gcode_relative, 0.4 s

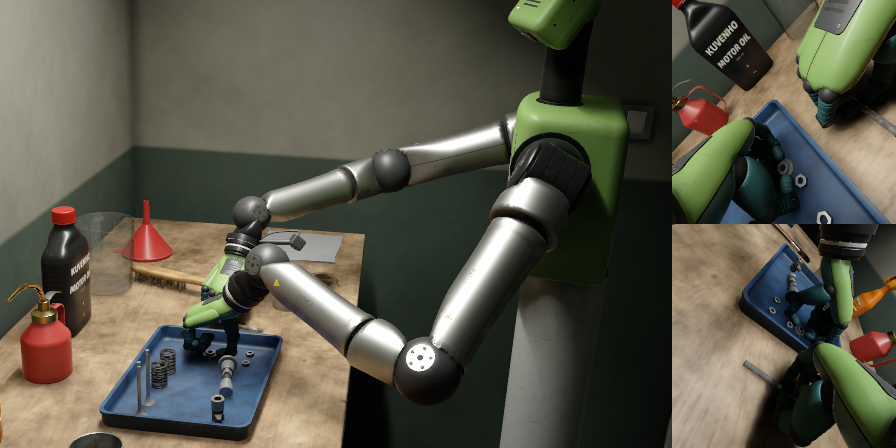R 590 173 -4, 10 2 -99, -4 100 2, 0, tips 17 35 106, 18 57 108, 6 43 74, -10 40 66, -22 39 59. L 575 294 1, 2 0 -100, -100 4 -2, 10, tips 17 -28 107, 18 -63 108, 6 -43 74, -10 -40 66, -21 -39 60. Camera 47 1506 686, 24 -92 -31, -96 -27 5

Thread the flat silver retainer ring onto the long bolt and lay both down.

T1 G91 G1 X0.4 Y-0.2 Z1.8
T1 M100 (thumb) 0.9 2.8 -2.0
T1 M100 (index) 1.3 -2.6 -2.6
T1 M100 (middle) 0.1 -0.1 -2.2
T1 M100 (ring) -0.3 -0.2 -1.9
T2 G91 G1 X-0.5 Y-0.1 Z17.2 A0.0 B0.0 C0.0 S0.0
T2 M100 (thumb) 0.4 -6.0 -2.5
T2 M100 (index) 1.0 5.1 -3.0
T2 M100 (middle) 0.1 0.5 -4.2
T2 M100 (ring) 0.1 -0.3 -5.1
T2 M100 (little) 0.5 0.3 -2.7
